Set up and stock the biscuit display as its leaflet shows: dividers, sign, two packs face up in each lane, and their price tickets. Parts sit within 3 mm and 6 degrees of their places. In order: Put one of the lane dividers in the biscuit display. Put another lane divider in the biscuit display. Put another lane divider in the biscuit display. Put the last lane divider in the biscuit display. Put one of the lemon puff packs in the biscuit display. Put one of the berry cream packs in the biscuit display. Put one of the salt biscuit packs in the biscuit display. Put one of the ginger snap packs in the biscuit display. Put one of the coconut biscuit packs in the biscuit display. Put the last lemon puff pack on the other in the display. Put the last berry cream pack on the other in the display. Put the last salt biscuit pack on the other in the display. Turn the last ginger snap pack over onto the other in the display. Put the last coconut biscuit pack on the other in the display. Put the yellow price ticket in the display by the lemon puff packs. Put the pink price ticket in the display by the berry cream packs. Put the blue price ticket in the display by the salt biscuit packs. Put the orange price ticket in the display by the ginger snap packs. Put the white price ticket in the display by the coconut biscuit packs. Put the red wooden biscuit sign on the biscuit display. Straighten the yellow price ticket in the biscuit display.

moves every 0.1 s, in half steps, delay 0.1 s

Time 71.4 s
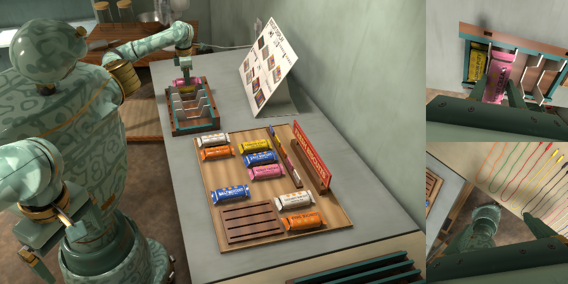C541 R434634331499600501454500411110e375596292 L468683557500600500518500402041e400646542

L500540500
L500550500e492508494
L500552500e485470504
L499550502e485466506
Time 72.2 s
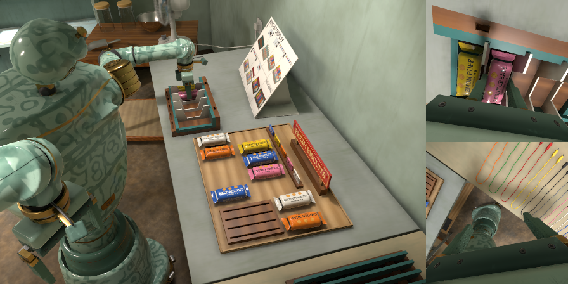C541 R434634331499600501454500411110e375596292 L468700557500600500519500402041e398646541

hold
L500502500
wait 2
L498498499
L497498498e498484503
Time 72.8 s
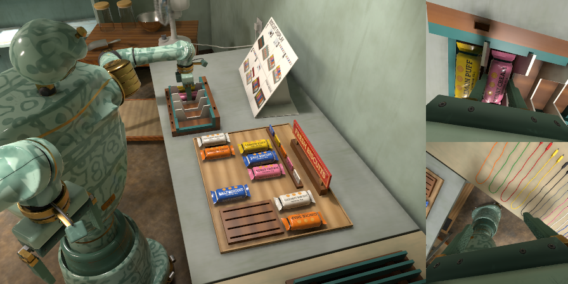C541 R434634330499600501454500411110e375596292 L468702557500600500519500402041e398647541

hold
L497500500
L500502500
hold
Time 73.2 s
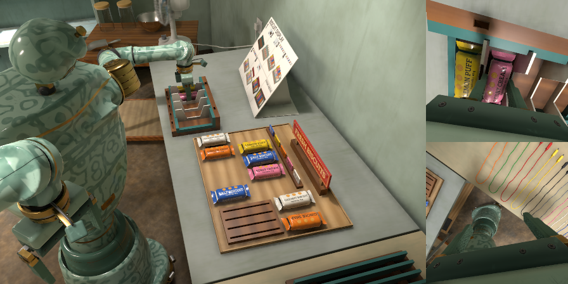C541 R434634330499600501454500411110e375595292 L468702557500600500519500402041e397645541

hold
L500500500500500500508
hold
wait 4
L500486500
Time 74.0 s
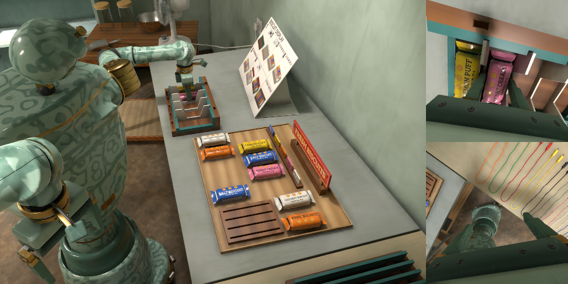C541 R434634331499600501454500411110e375595292 L468702557500600500519500402049e397645541

L500458500
L500430497e500450510
L504410491e500442510
L520418470e515440514
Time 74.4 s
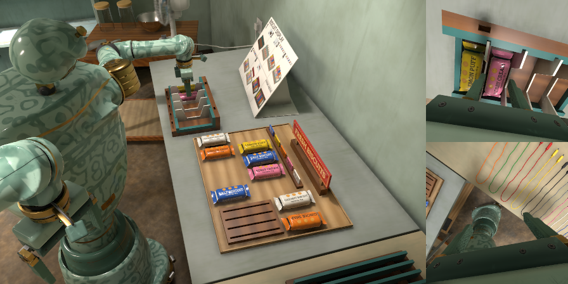C541 R434634331499600501454500411110e375596292 L468693557500600501519500402049e397639543

L542448441e537452518
L556476422e553466520
L560496413e561478518
L561504411e572486517
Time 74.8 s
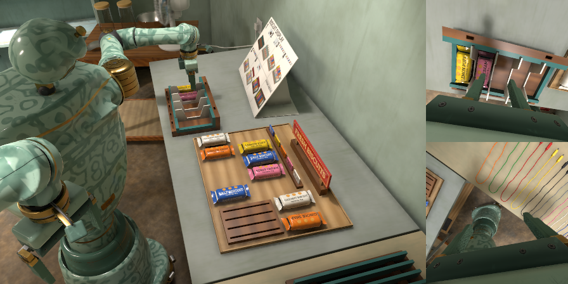C541 R434634331499600501454500411110e375595292 L476681546500600501519501402049e403628546

L561506411497498500500e581490515
L561508411e590492510
L560508413e595494503
L561508411e596496499
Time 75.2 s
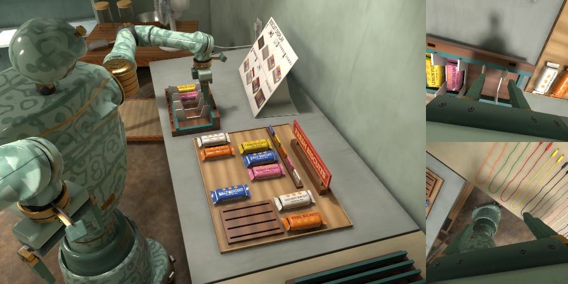C541 R434634331499600501454500411110e375595292 L490682527500600501520501402049e421625549

L563506412e602498491
L562508414e606502482
L561508411498498499500e604502475
L563506410e604508468
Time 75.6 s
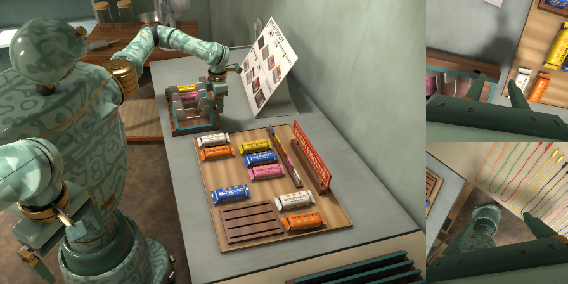C541 R434634331499600501454500411110e375596292 L503684508500600501520501402049e443625548

L563506412
L561506416
L562508414
L563506412498498499500
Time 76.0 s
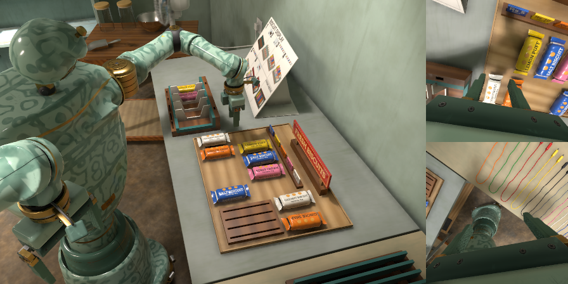C541 R434634331499600501454500411110e375595292 L517686488500600501521501402049e466626539

L563506412
L559510417
L556516422
L547522438
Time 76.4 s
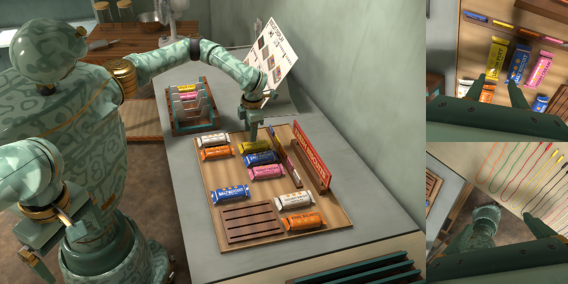C541 R434634331499600501454500411110e375595292 L530688469500600500522500402049e484628524

L531526458
L517522480
L506510495
hold
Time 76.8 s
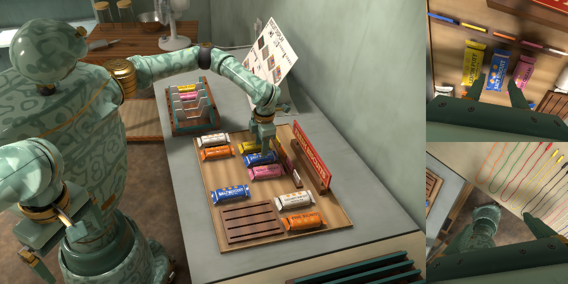C541 R434634330499600501454500411110e375595292 L538693459500600500522500402049e491631514

L500498503500500500500
hold
hold
L499516502501500498507
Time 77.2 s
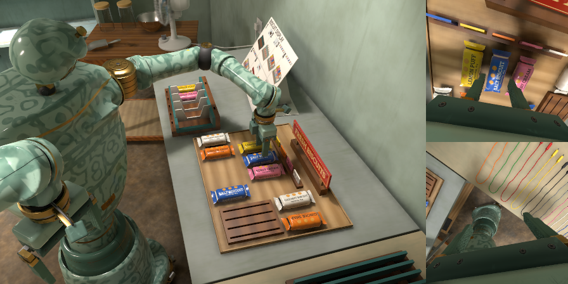C541 R434634330499600501454500411110e375596292 L538693459500600500522500402049e491631514

L499532502503502500500
L497538500
L499536502
L500528500
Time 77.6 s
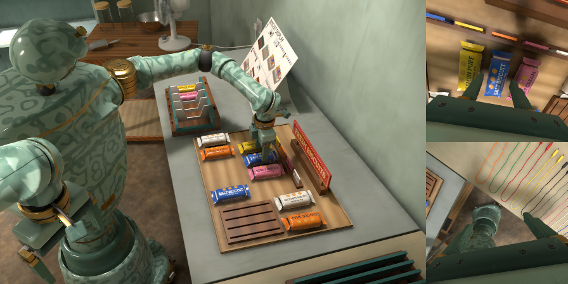C541 R434634330499600501454500411110e375596292 L538699459500600502521502402056e492633513

L500518500
L498508499
hold
hold
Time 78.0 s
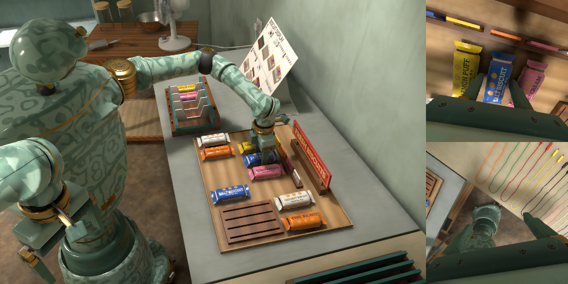C541 R434634330499600501454500411110e375596292 L538704459500600501521501402056e492635513

hold
L499500502500500500483
hold
L500498500
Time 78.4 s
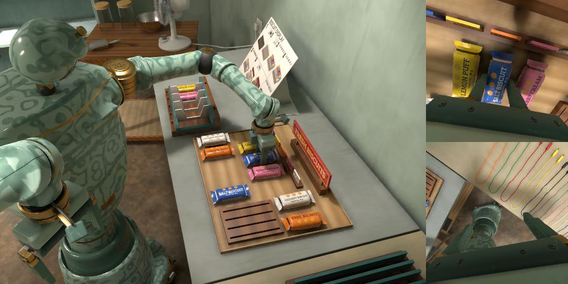C541 R434634330499600501454500411110e375596292 L538704459500600501521501402042e492635513

L500498500
hold
hold
L499470502
L499440502
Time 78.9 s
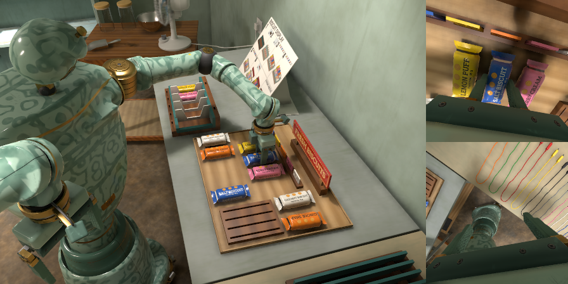C541 R434634331499600501454500411110e375596292 L538703460500600502521502402041e492635513

L495416506
L488404519
L476418545
L465440571
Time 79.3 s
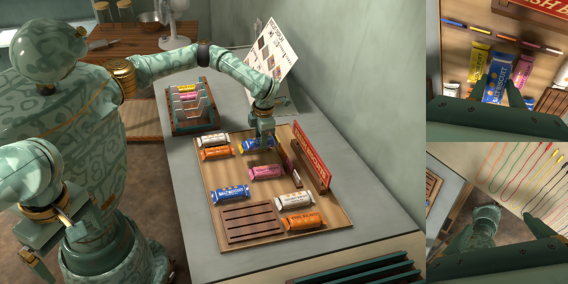C541 R434634330499600501454500411110e375596292 L536685462501600501521501402041e490629516

L455466586
L452484594
L451496596499502502500
L450500597
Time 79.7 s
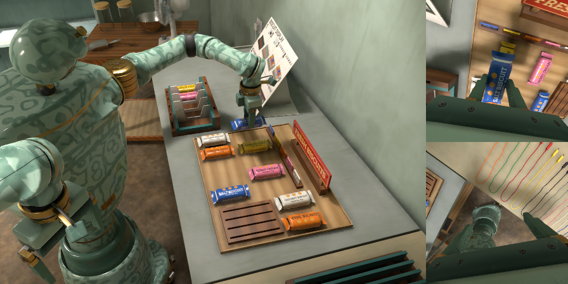C541 R434634331499600501454500411110e375596292 L527678481501600501521501402041e478626530

L445500596
L442500594e410498550
L439500592e406504542
L436500589e405504534
